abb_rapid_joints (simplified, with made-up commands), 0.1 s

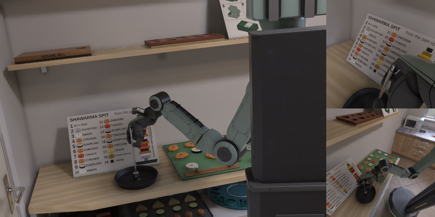R joints -61 21 104 -2 -83 35, 360 573 1050, -20 29 -94, 84 54 -1, 19, tips 22 29 128, 23 83 130, 8 52 87, -13 49 76. Torso joints 748. Base. Camera -1034 226 1617, 95 13 -28, 11 -99 -9
MoveAbsJ [-61.3,20.9,103.6,-2.2,-83.3,35.1], v10, fine, tool0;
g_MoveTo 19.2;
Set_thumb [22.5,29.2,128.5];
Set_index [22.8,83.2,130.5];
Set_middle [8.1,51.8,86.7];
Set_ring [-13.3,49.1,76.4];
Set_torso [748.3];
Set_base [0.0,0.0,0.0];

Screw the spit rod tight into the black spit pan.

MoveAbsJ [-57.4,20.4,99.3,8.9,-78.8,20.8], v500, fine, tool0;
g_MoveTo 20.7;
Set_thumb [22.7,28.1,128.6];
Set_index [22.8,83.9,130.4];
Set_middle [8.1,52.8,89.7];
Set_ring [-13.3,48.4,78.4];
Set_base [-0.2,0.0,0.0];
